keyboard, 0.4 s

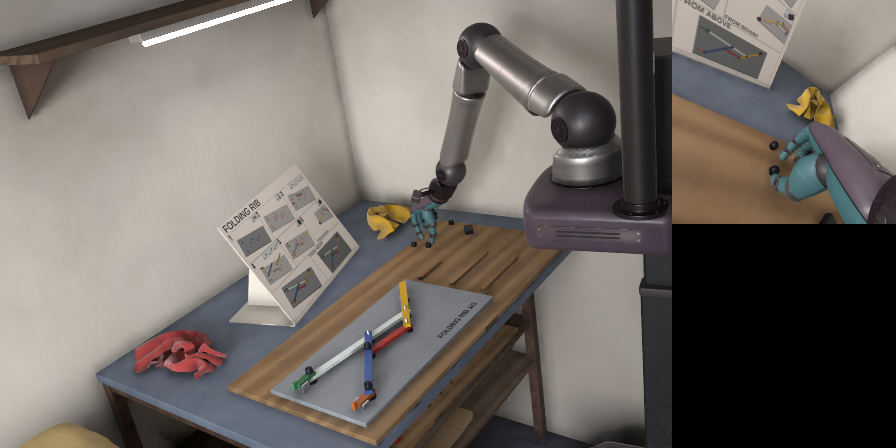R 90 859 1863, 0 100 -1, -61 0 79, 12, tips 15 28 125, 15 66 126, 6 44 74, -10 40 66, -21 39 60. Base. Camera 1661, -7 38 92, 98 18 0

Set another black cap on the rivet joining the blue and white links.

> f8
